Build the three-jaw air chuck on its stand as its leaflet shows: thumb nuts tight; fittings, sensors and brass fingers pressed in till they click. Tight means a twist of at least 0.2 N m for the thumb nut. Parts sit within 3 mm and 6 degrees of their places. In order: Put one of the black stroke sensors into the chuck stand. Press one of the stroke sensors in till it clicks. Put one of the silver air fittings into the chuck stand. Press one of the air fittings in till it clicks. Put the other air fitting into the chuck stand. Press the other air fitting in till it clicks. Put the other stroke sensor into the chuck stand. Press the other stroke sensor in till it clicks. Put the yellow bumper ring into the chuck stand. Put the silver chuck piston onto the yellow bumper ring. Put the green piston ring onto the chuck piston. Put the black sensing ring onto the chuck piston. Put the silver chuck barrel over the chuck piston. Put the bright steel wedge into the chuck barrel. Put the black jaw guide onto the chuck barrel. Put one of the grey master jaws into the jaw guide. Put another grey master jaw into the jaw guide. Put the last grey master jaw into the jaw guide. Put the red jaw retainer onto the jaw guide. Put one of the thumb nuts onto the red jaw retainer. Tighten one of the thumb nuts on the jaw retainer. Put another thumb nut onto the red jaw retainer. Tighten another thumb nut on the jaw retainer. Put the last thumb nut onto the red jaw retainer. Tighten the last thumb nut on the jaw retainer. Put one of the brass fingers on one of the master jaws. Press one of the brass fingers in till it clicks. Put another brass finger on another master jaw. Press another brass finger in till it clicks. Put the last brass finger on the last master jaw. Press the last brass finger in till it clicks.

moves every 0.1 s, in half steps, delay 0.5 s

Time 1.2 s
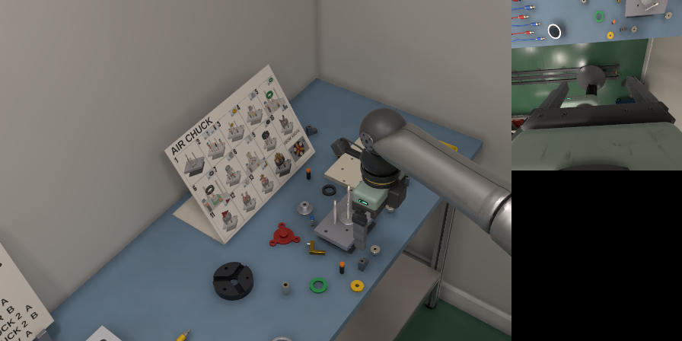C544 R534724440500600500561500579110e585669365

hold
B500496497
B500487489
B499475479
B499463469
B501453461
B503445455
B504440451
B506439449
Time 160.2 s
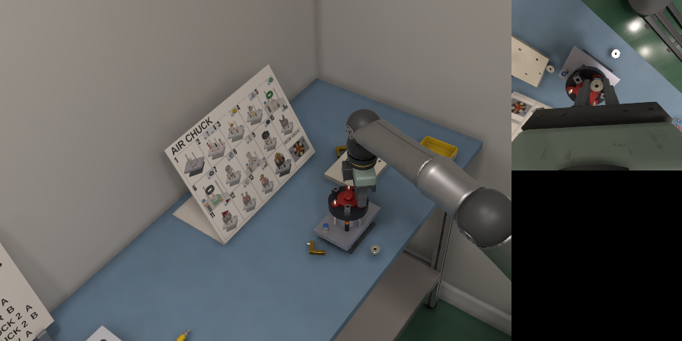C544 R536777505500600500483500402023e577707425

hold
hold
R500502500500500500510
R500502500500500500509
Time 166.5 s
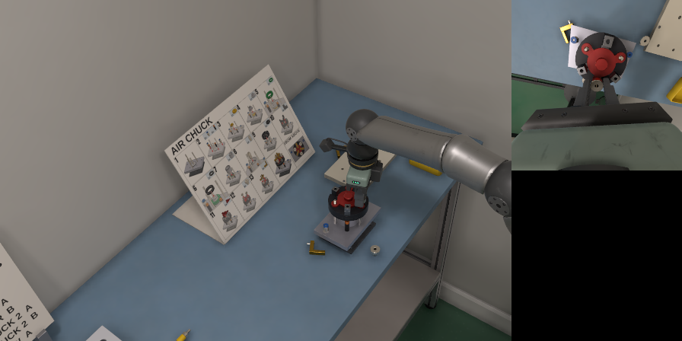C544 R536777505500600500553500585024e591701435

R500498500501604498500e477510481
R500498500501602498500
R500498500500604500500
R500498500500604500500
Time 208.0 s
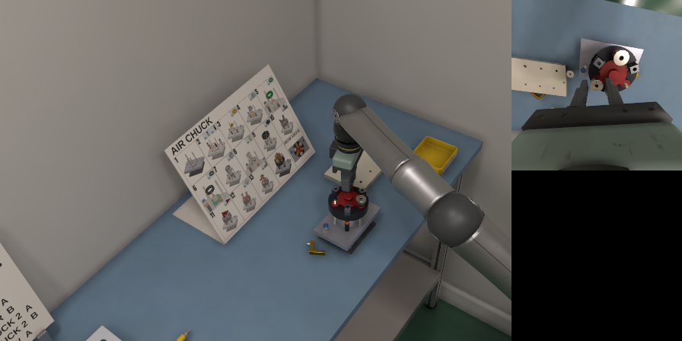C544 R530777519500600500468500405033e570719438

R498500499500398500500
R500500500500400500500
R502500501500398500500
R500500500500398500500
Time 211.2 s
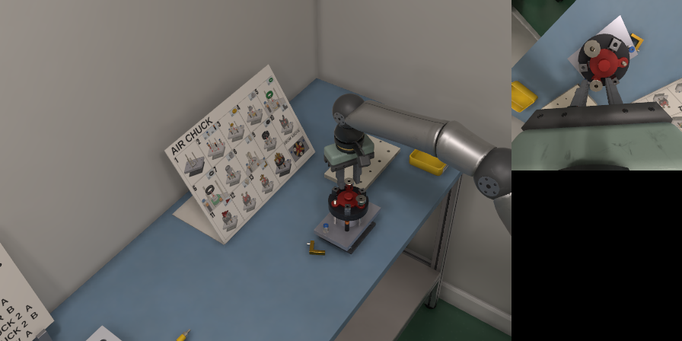C544 R530777519500600500407500464024e594711455

R500500500500600500500
R500500500501602498500
R500500500501602498500
R500500500500602500500
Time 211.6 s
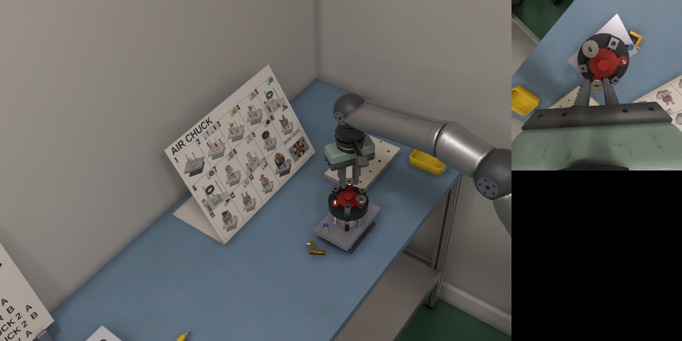C544 R530777519500600500401500486023e592710454

R500500500500602500500
R500500500500602500500
R500500500500602500500e479504485
R500500500500602500500
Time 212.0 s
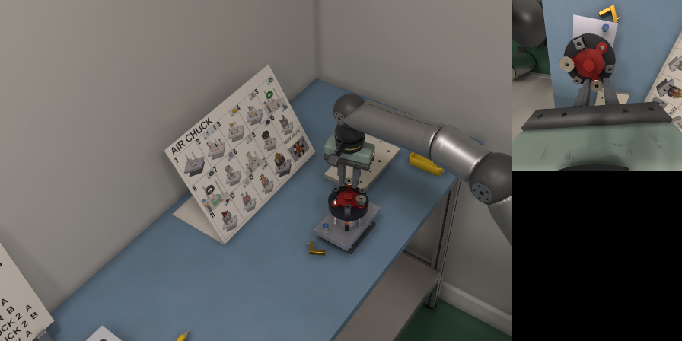C544 R530777519500600500420500560023e589710451

R501500498500602500500
R501500498500602500500
R501500498498600499500
R501500498498600499500
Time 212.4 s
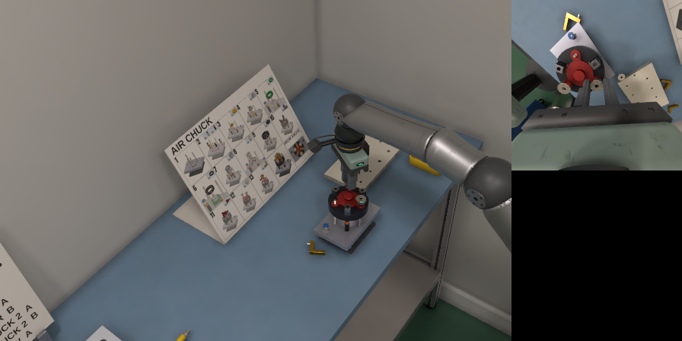C544 R530777519500600500486500599023e586711448

R499500497500602500500
R499500497500602500500
R499500497500602500500e480508487
R499498497500602500500
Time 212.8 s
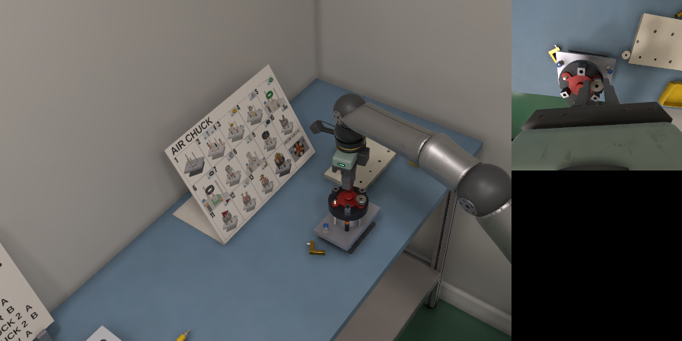C544 R530777519500600500560500580023e583712446

R499498497500600500500
R499498497500600500500
R499498497500602500500
R499498497500602500500
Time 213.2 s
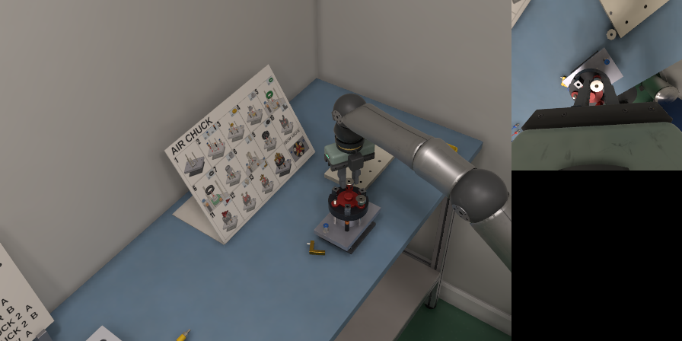C544 R530777519500600500599500513023e579713443

R498498499500602500500e479514489
R498498499500602500500
R498498499500602500500
R498498499500600500500
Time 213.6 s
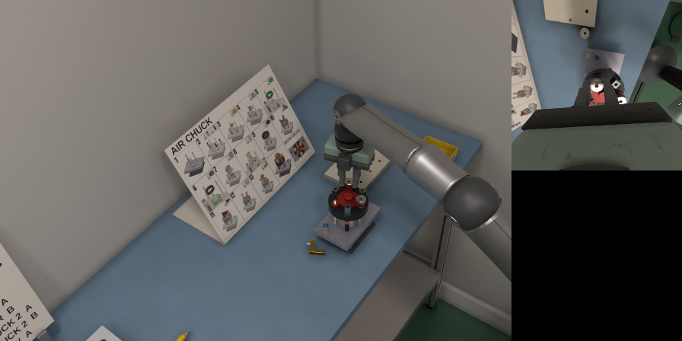C544 R530777519500600500579500439023e576715441

R498498499500600500500
R498498499500582500500
R498498499500542500500
hold
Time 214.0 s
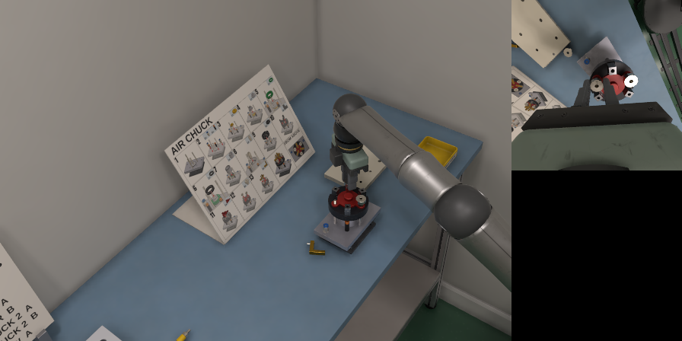C544 R530777519500600500512500401023e571718439

hold
R498498499500498500510
R498498499500498500509
R500500500500494500500
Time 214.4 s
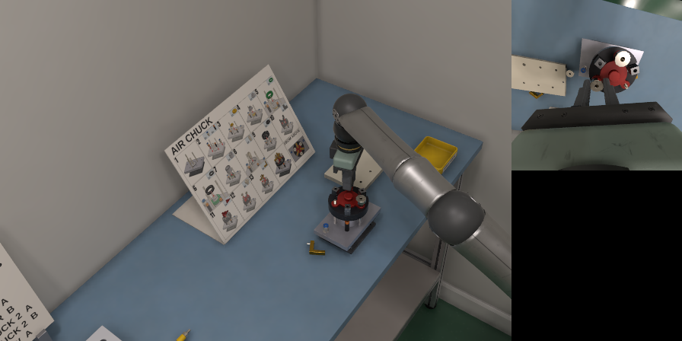C544 R530777519500600500456500410023e569720438

R502500501500460500500
R500500500500420500500e510494504
R500500500500402500500
R500502500500398500500
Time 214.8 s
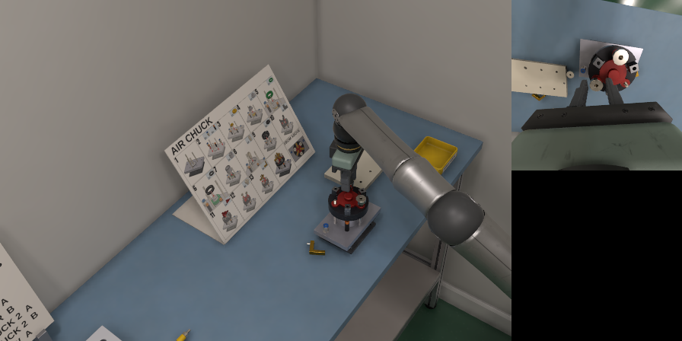C544 R530777519500600500456500410032e569720438

R502500501499398502500
R500500500500398500500
R499500502500398500500
R500498500500398500500e511492509
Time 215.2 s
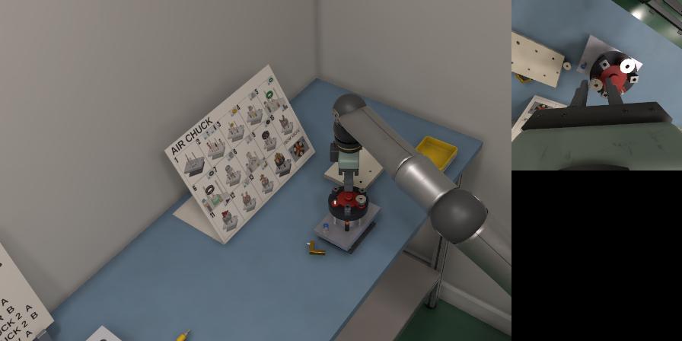C544 R530777519500600500506500400032e571718438

R502500501500400500500
R501500498500400500500
R500500500500398500500
R500500500500398500500
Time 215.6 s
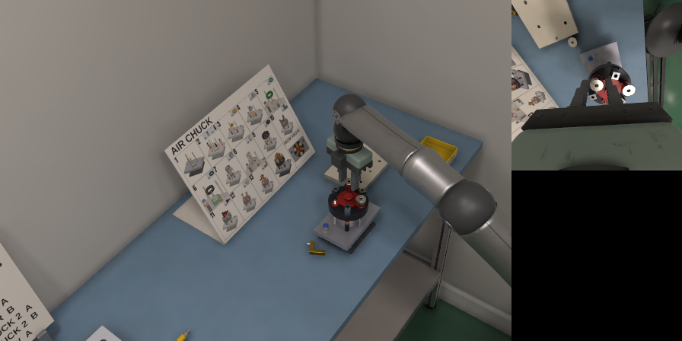C544 R530777519500600500575500434032e575715441

R500500500498398499500
R500498500498400499500
R498500499500398500500
R500500500500398500500e510496506
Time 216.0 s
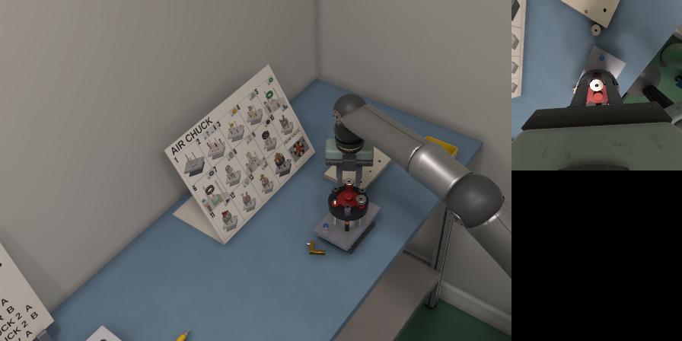C544 R530777519500600500600500507032e579713443

R502500501500400500500
R500500500500400500500
R500500500500398500500
R500500500500398500500
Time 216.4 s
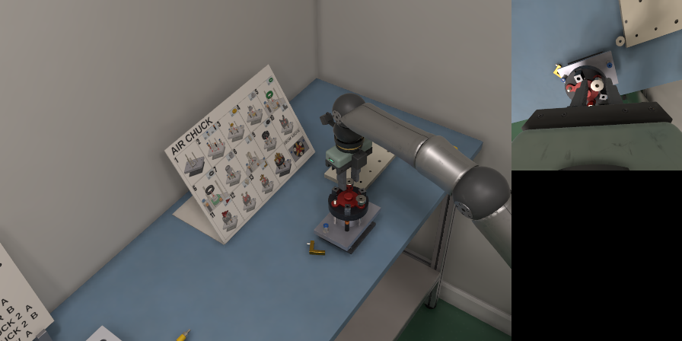C544 R530777519500600500565500576032e583712446

R500500500500398500500
R500500500500398500500
R500500500500398500500
R500500500500400500500e511500509
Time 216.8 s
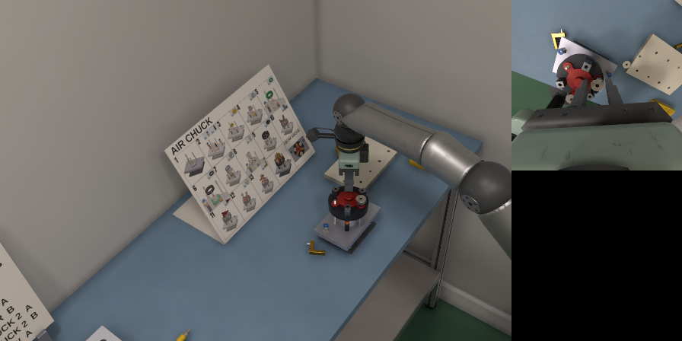C544 R530777519500600500493500600032e585711448

R500500500500400500500
R500500500498398499500
R502500501498398499500
R500502500499404502500
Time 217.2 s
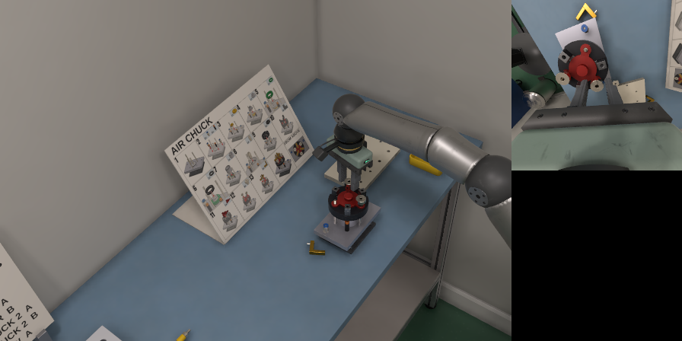C544 R530777519500600500424500565032e589710451

R498500499499438502500
R500498500500478500500
hold
R502500501500500500481
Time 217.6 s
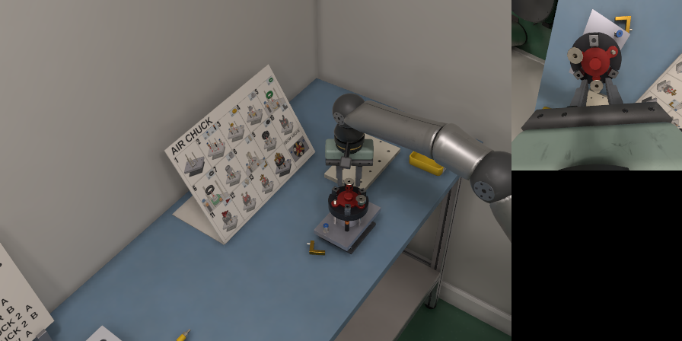C544 R530777519501600500400501492032e592711454

hold
hold
hold
R498500499500506500500
